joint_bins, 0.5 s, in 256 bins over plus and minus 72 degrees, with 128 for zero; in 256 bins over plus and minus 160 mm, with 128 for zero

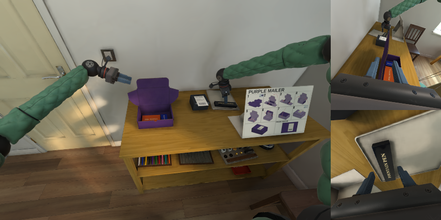R joints 111 44 -146 81 98 -65 -47, 850 -557 870, -8 -33 -94, 97 -22 0, 64. L joints 61 43 -54 92 124 -64 121, 847 122 1079, -4 -92 -40, -100 3 3, 36. Torso joints 697. Camera 148 -11 1461, 73 -9 -68, -12 -99 0

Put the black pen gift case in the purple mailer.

116 132 142 123 119 124 129 141 128 128 128 128 128 128 128 84 128
